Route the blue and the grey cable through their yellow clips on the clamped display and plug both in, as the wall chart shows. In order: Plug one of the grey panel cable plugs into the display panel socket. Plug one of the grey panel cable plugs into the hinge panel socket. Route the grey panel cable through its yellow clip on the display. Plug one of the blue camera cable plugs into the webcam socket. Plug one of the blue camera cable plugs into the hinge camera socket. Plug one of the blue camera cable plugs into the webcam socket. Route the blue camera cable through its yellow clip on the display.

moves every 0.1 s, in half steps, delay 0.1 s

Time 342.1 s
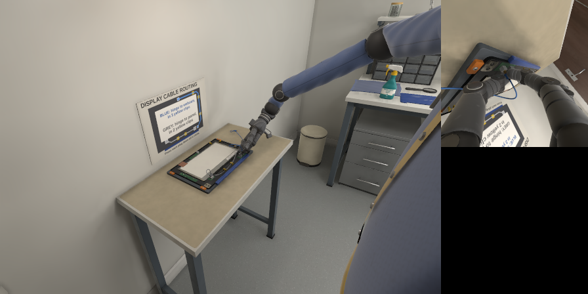C532 R523654486438555444523445420046t500481681i515495668m485602674e646538468

hold
R499500497
hold
hold
hold
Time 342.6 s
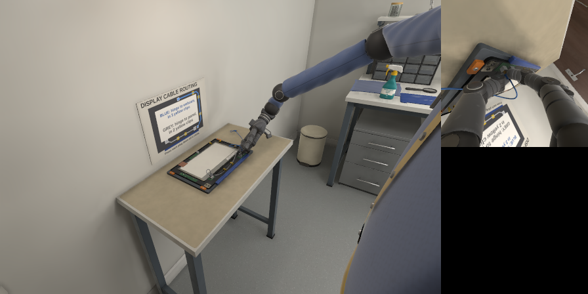C532 R523654486438555444523445420046t500481681i515495668m485602674e646538468

hold
R501496498
R501494498
R501494496498500506500
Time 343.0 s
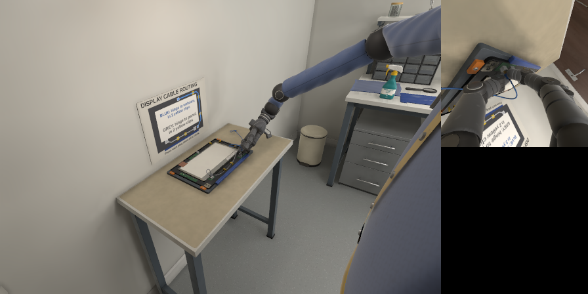C532 R523654486438555444523445420046t500481681i515495668m485602674e646538468

R501496496496500511500
R501496496495500513500
R501496496495502513500
hold
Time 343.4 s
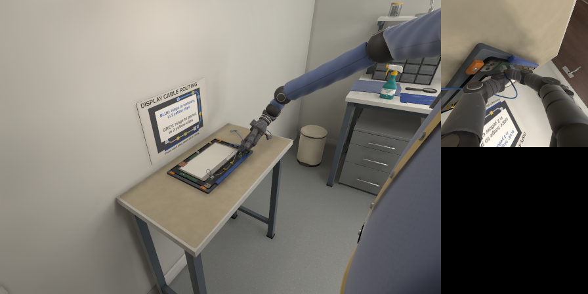C532 R523654486435549443527445421046t500481681i515495668m485602674e647540468

R501498496
R499498497
hold
hold
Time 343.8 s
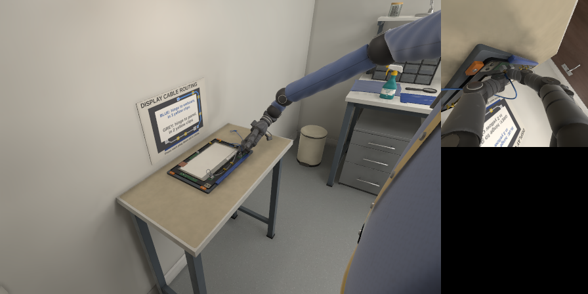C532 R523654486433547443528445422046t500481681i515495668m485602674e648542467

hold
hold
R501498498497500501500
R501500498497500503500
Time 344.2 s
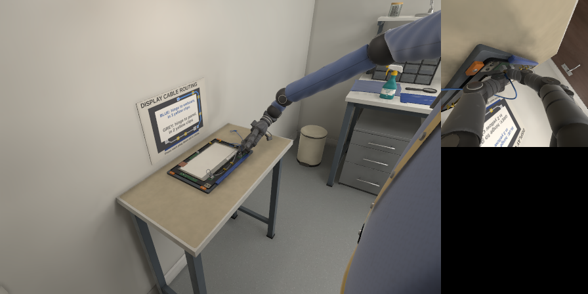C532 R523654486433547443528444422046t500481681i515495668m485602674e648542467

R501500498497500503500
R501500498497500503500
R501500498497500503500
R501500498497500503500
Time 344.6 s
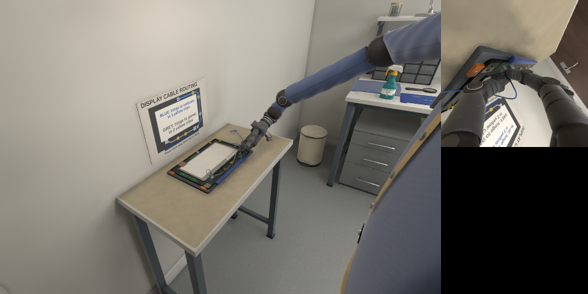C532 R523654487432544441529443423046t500481681i515495668m485602674e648543467

hold
hold
hold
hold
R498500495
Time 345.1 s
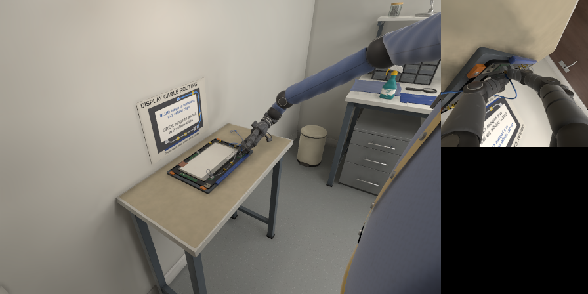C532 R523654487431543441530442424045t500481681i515495668m485602674e648544466

hold
hold
R499498497
hold
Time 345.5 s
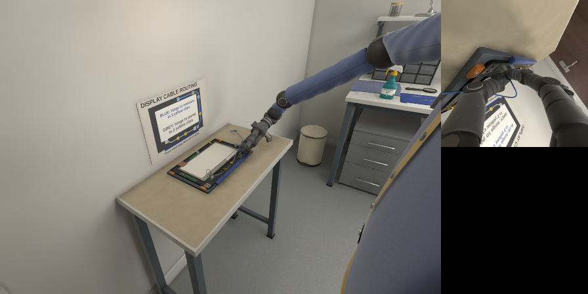C532 R523654487431543441530442424045t500481681i515495668m485602674e648545466

hold
hold
R499500497
hold
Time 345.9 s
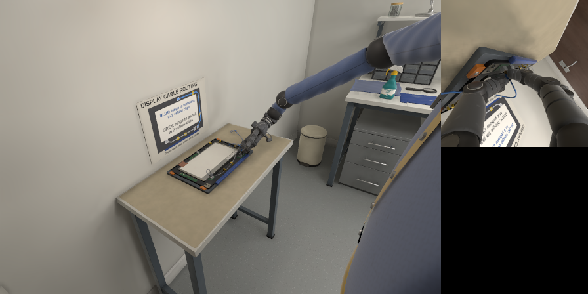C532 R523654487431543441530442424046t500481681i515495668m485602674e648545466

hold
hold
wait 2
R501500498
hold
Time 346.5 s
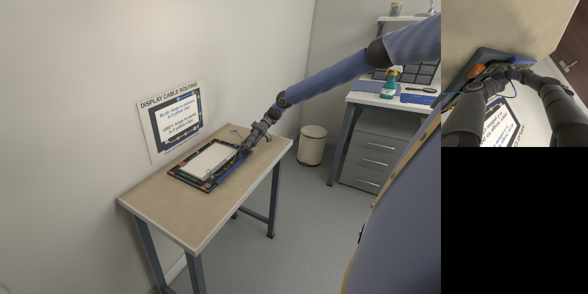C532 R523654487431543441530442424046t500481681i515496668m485602674e647545466

R499500497
hold
R497502497
hold
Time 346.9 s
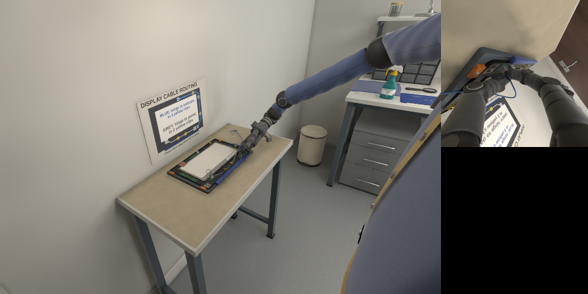C532 R523654487431542441530442424046t500481681i515496668m485602674e647545466

R500500496
hold
R502500494
hold
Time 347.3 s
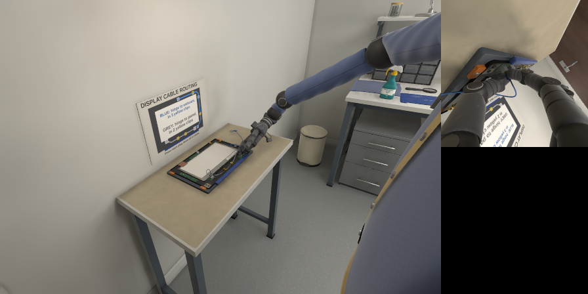C532 R523654487431543441530442424046t500481681i515496668m485602674e647545466

R501500496
hold
R501500498
hold
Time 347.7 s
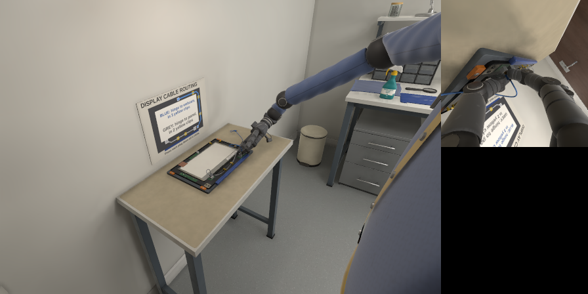C532 R523654487431543441530442424045t500481681i515496668m485602674e647545466

R501500498
hold
hold
hold
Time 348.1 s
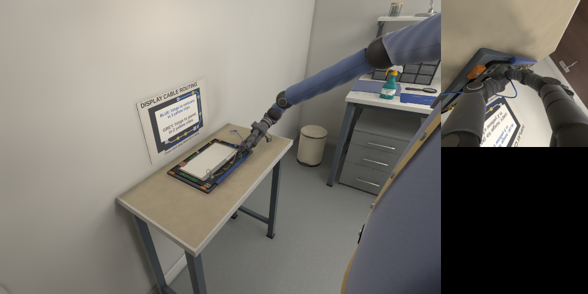C532 R523654487431542441530442424045t500481681i515496668m485602674e647545466

R499500497
hold
hold
hold
R501498496
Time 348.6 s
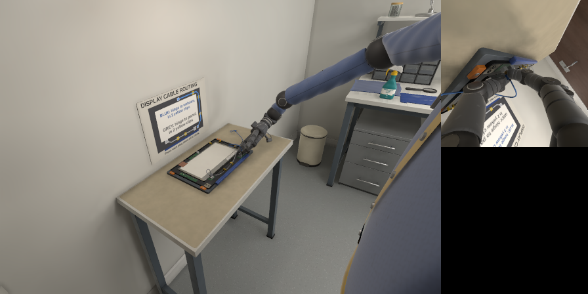C532 R523654487431542441530442424045t500481681i515496668m485602674e647545466

R501496496
hold
R501496498
hold
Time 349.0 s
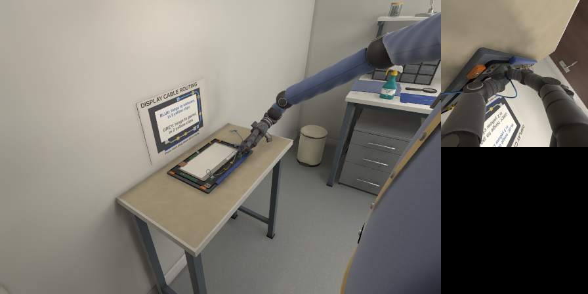C532 R523654487431543441530442424045t500481681i515496668m485602674e648545466

R503496499
hold
hold
hold
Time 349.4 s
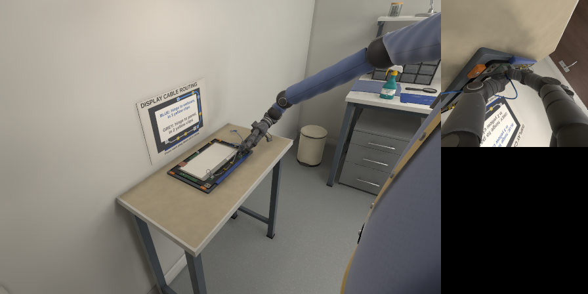C532 R523654487431542441530442424045t500481681i515496668m485602674e648544466

hold
R501500496
hold
hold
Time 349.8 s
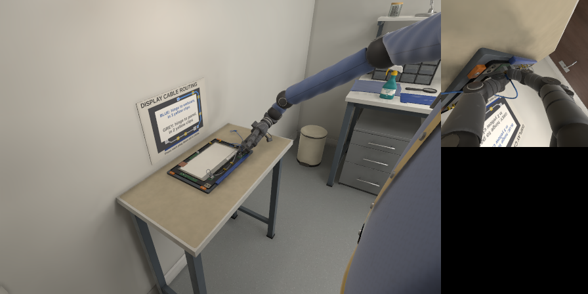C532 R523654487431542441530442424045t500481681i515496668m485602674e648545466

hold
hold
hold
R499498497
R499496497
